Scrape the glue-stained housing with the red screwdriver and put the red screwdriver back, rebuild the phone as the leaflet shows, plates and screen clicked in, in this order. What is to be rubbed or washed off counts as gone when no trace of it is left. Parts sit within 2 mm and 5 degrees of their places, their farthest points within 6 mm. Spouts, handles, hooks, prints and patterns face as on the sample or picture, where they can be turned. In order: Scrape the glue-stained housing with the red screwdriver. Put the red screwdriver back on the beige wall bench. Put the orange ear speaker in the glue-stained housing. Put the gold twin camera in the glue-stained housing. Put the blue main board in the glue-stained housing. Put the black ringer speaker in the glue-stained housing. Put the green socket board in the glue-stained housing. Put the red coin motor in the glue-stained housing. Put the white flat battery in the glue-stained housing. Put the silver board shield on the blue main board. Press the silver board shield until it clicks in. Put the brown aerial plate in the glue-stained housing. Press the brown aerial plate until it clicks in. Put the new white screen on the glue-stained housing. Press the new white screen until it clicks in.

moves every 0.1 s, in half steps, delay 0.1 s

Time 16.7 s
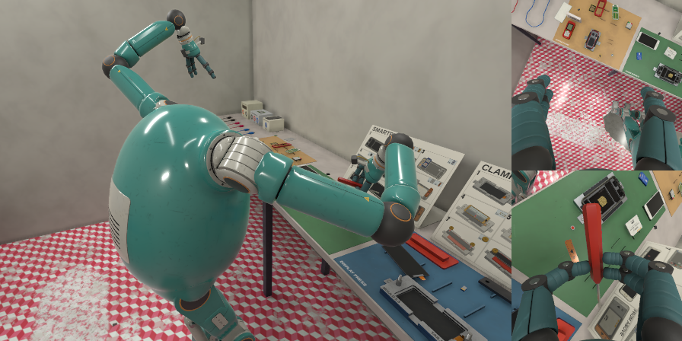C524 R585618477473577558537452580014t500484629i512514630m488515630e569595378 L442536588531590530571499429126t500575645i512426647m488426647e371525540

R447504551529530548500
R447504551528526551500
R446504552529522553500
R447504551527520554500i500495497m500495498
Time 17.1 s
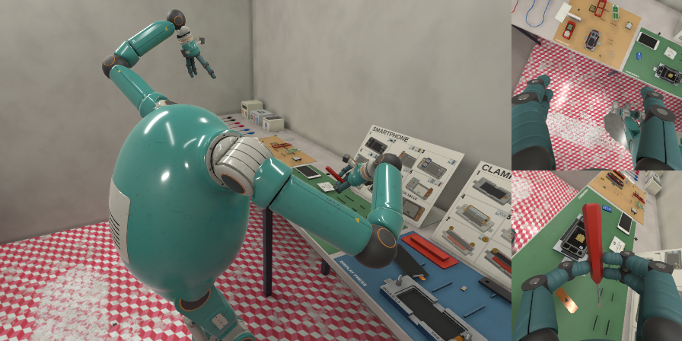C524 R573618489464550579569458559014t500484629i512514630m488515630e561610379 L442536588531590530571499429126t500575645i512426647m488426647e371525540

R446506552526516556500
R446506552524512557500
R446510552524510557500
R452518547522506552500
